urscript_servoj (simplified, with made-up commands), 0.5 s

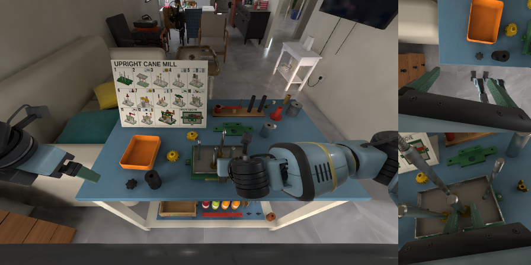R joints 99 34 -99 132 30 -93 100, 449 -110 59, 63 -1 -77, -1 -100 0, 25. L joints 117 80 -80 143 92 -92 53, 342 311 185, 16 -2 -99, -18 -98 -1, 110. Torso joints 424. Base. Head 0 48. Camera 184 0 510, 67 0 -74, 0 -100 0
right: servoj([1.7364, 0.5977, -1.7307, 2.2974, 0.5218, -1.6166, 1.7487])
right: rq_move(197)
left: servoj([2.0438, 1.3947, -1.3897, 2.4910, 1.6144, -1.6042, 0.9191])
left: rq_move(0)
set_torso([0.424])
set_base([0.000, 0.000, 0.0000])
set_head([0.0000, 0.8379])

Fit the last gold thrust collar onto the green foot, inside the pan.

right: servoj([1.7120, 0.5956, -1.7574, 2.2766, 0.4780, -1.5934, 1.7573])
right: rq_move(255)
left: servoj([2.0476, 1.3947, -1.3865, 2.4910, 1.6188, -1.6070, 0.9194])
set_torso([0.423])
set_base([0.000, 0.000, -0.0001])
